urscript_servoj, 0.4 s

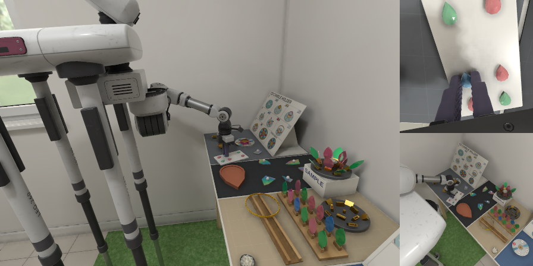R joints -91 98 108 123 94 70 -40, 577 215 23, 0 1 -100, 16 -99 -1, 14. Torso joints 674. Base. Camera 299 -702 546, 14 91 -38, 98 -19 -9
servoj([-1.5836, 1.7058, 1.8929, 2.1382, 1.6353, 1.2300, -0.7012])
rq_move(224)
set_torso([0.674])
set_base([0.000, 0.000, 0.0000])

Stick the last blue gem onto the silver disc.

servoj([-1.6035, 1.7224, 1.8447, 2.1565, 1.6111, 1.2516, -0.5712])
rq_move(255)
set_torso([0.675])
